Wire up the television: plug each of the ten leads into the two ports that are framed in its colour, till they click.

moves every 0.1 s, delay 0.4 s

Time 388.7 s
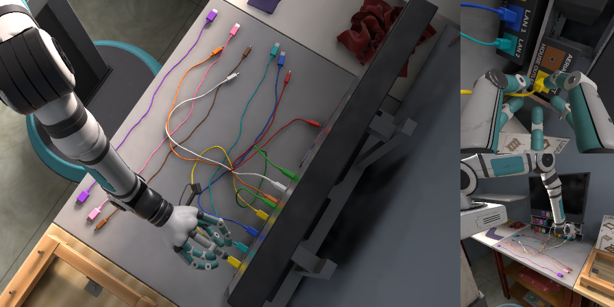C576 R493781264576544452499427431042t500471646i527491647m517524647r483524647l472491647e429656323

R477494511506515507500
R478501510504517505500t500501501i499501500m499498500r501499500l502500500
R479504509503518503500t500501500m499498499r501498499l502500499
R478504508502519502500t500505498i492503497m495493497r505493497l508502497
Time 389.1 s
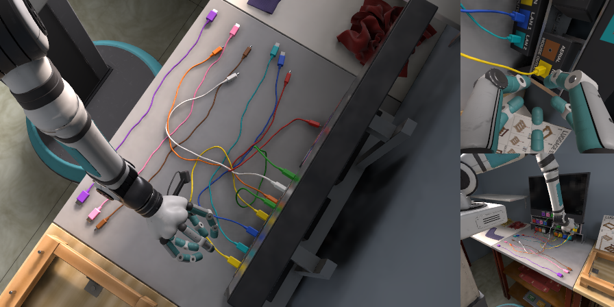C576 R484771269563561451503436423043t500471646i528491646m517524647r483524647l472491647e426637330

R479504508502519501500t500502500i498500500m500499500r501498500l502501500
R479505508502519501500t500504499i495501498m497495498r503496498l505502498
R479505508502518502500t500498501i502499501m502502501r499502501l498499501
R479506508502518502500t500499501l498499501
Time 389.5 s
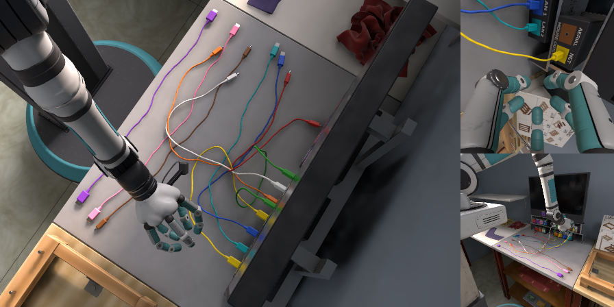C576 R474772272545567440485440422037t500473646i525492646m515521646r484522646l475492646e429633334

R479507507502519501500
R478508508502519501500r499501501
R478508508502519501500i501500501
R478508508502519500500
